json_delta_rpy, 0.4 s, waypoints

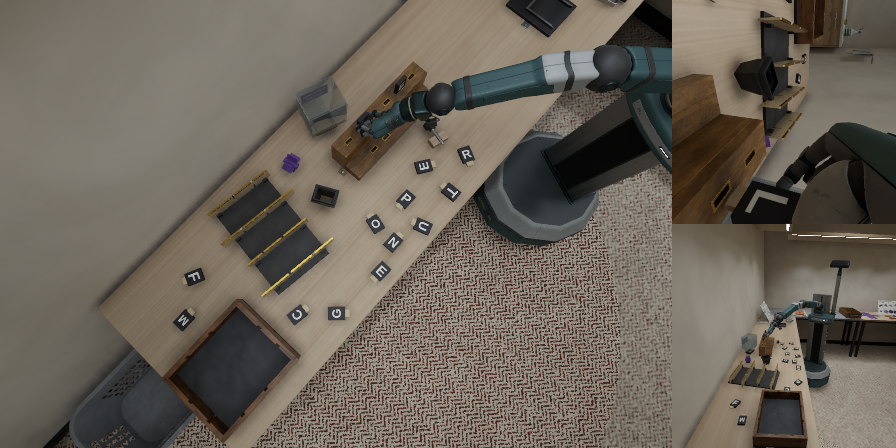R 858 -316 164, 31 -67 -67, 91 41 0, 22, tips 15 21 124, 15 71 125, 6 45 64. Base. Camera 1130 119 1221, -7 -18 -98, -92 39 0

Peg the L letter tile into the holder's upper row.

{"arm": {"position": {"x": 0.0, "y": -0.3, "z": -5.1}, "rotation": {"roll": 0.0, "pitch": 0.0, "yaw": 0.1}, "grip": 0.07, "thumb": {"thumb_x": 0.1, "thumb_y": 6.9, "thumb_z": -1.0}, "index": {"index_x": 0.7, "index_y": -6.9, "index_z": -1.1}, "middle": {"middle_x": 0.0, "middle_y": -0.2, "middle_z": -0.6}}}
